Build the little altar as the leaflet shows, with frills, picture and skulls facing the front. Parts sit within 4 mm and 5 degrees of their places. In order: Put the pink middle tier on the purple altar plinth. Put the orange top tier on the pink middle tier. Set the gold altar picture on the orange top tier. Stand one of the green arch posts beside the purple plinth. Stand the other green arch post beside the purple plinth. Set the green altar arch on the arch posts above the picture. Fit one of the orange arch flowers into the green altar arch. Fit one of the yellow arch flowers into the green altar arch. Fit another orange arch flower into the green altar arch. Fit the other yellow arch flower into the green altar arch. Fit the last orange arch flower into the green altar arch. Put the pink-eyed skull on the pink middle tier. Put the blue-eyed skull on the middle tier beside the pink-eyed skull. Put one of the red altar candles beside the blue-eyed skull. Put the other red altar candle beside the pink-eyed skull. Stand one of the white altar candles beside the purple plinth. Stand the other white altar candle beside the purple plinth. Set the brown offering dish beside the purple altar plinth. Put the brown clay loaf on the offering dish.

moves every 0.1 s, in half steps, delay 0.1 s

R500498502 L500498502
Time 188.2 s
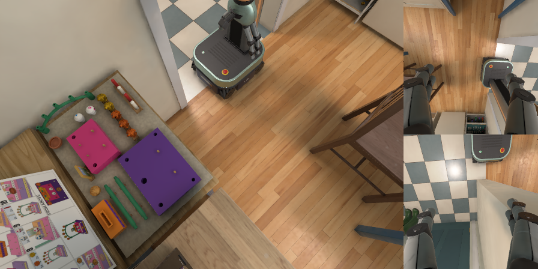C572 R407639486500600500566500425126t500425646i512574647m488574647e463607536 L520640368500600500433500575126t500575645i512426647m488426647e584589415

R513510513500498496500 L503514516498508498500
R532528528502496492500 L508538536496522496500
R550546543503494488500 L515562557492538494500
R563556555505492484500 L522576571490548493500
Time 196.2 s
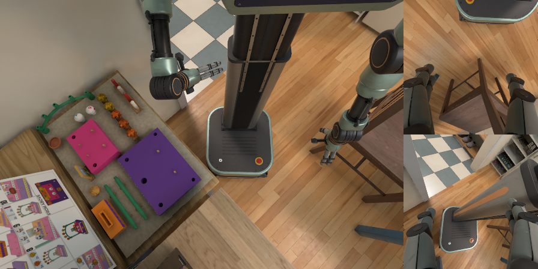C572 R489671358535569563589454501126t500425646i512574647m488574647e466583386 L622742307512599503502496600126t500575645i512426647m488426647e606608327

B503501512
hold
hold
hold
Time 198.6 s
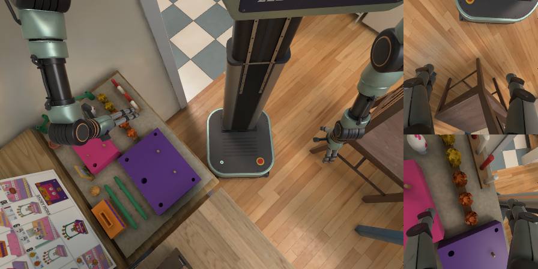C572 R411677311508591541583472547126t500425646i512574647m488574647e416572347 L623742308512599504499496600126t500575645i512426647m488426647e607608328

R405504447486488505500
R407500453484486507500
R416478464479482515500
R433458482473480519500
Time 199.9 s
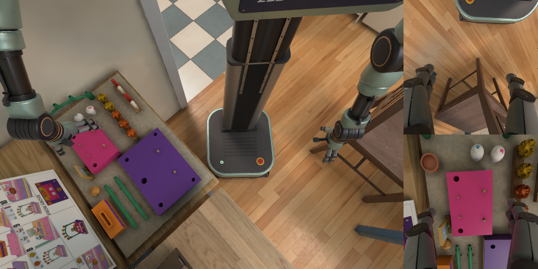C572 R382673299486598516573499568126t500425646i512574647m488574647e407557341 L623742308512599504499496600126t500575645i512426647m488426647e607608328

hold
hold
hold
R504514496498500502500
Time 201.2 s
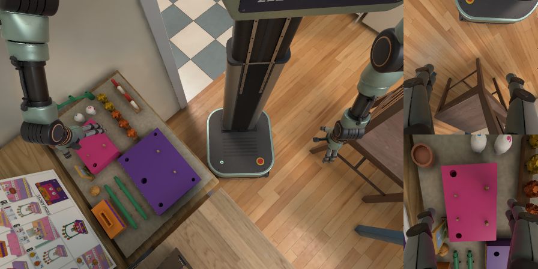C572 R383681298485598515573500568126t500425646i512574647m488574647e413569343 L623742308512599504499496600126t500575645i512426647m488426647e607608328

R502544500
R502540500
R502532500
R502522502
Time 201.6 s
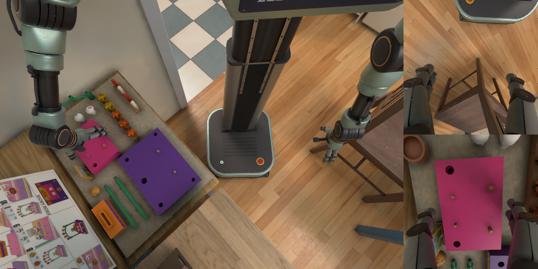C572 R383688298486598515573500568126t500425646i512574647m488574647e419577341 L623742308512599504499496600126t500575645i512426647m488426647e607608328

R502512502
hold
hold
hold
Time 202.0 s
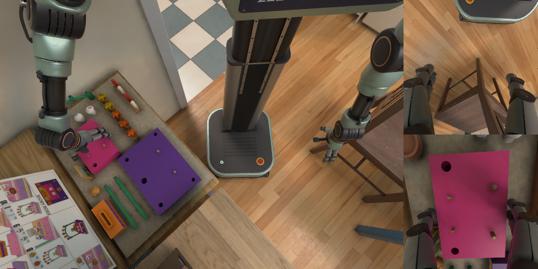C572 R383692298485598515573500568126t500425646i512574647m488574647e421581339 L623742308512599504499496600126t500575645i512426647m488426647e607608328

Rt500505500i500495500m500495500
hold
Ri500496500m500496500
Rt500504500i500496500m500496500
Ri500496500m500496500
Rt500503500i500501500m500501500
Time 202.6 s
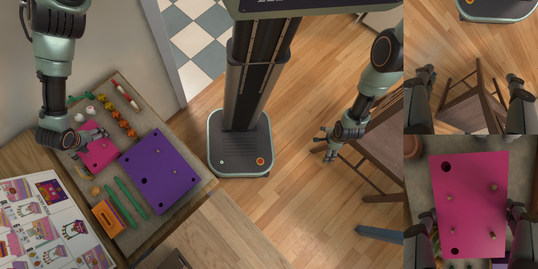C572 R383692298485598515573500568119t500432646i512568647m488568647e421581339 L623742308512599504499496600126t500575645i512426647m488426647e607608328

Rt500502501i500498501m500498501
Rt500512503i500489502m500489502
Rt500523504i500481503m500481503
Rt500526503i500479503m500479503
Rt500527503i500479503m500479503
hold
R502492500t500526502
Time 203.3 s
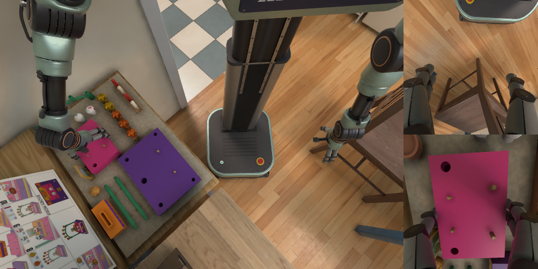C572 R383692298485598515573501568114t500434647i512566647m488566647e421581340 L623742308512599504499496600126t500575645i512426647m488426647e607608328

R502484500
R506468500
R518450497
R540436492
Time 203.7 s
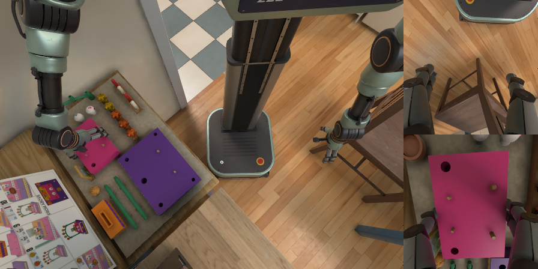C572 R384688297485598515573501568114t500434646i512566647m488566647e419578341 L623742308512599504499496600126t500575645i512426647m488426647e607608328

R567426484500502498500
R591438481
R605462478
R611482476500502500500
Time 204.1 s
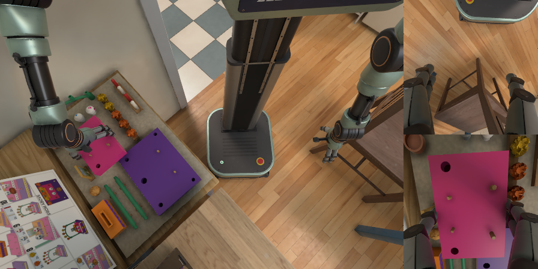C572 R398676294486598515574500568114t500435646i512566647m488566647e412566344 L623742308512599504499496600126t500575645i512426647m488426647e607608328

R613490472
R613494472500502500500
R617496472
R613498474500502500500
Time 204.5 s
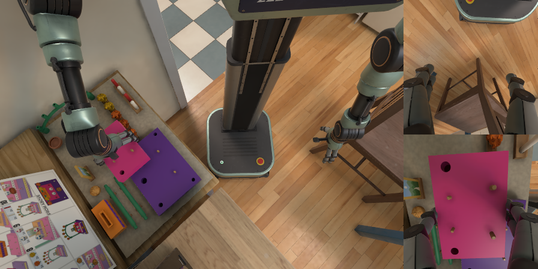C572 R421674288486598515575501567114t500435646i512566647m488566647e420576348 L623742308512599504499496600126t500575645i512426647m488426647e607608328

R615498472500502500500
R615498474500502500500
R611496474500502500500
R593506479
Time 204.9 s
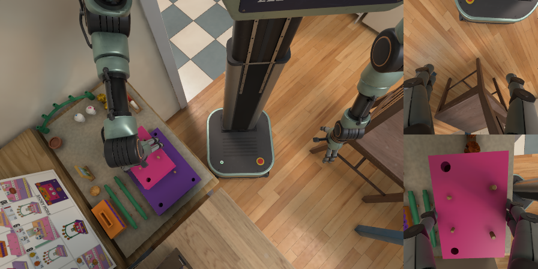C572 R444675282486598515575501566114t500435646i512566647m488566647e440593349 L623742308512599504499496600126t500575645i512426647m488426647e607608328

R561524485
R530528494
hold
R500502502
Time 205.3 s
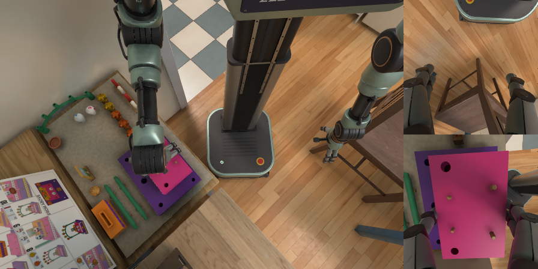C572 R455679279486598516576500565114t500435646i512566647m488566647e458602347 L623742308512599504499496600126t500575645i512426647m488426647e607608328

hold
hold
hold
R500502502
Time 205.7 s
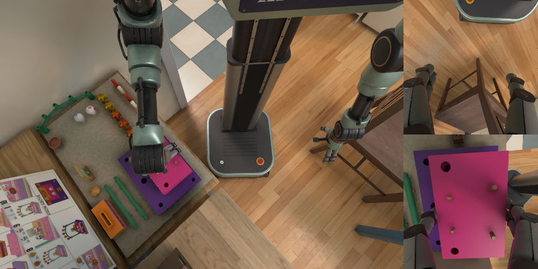C572 R455679279486598515576500565114t500435646i512566647m488566647e459602347 L623742308512599504499496600126t500575645i512426647m488426647e607608328

R500506502
R500508502
R500506502
R500506502
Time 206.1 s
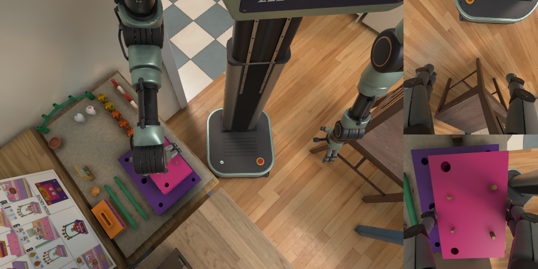C572 R455681279486598516576500565114t500435646i512566647m488566647e459602347 L623742308512599504499496600126t500575645i512426647m488426647e607608328

R502506502
R502502500
hold
hold
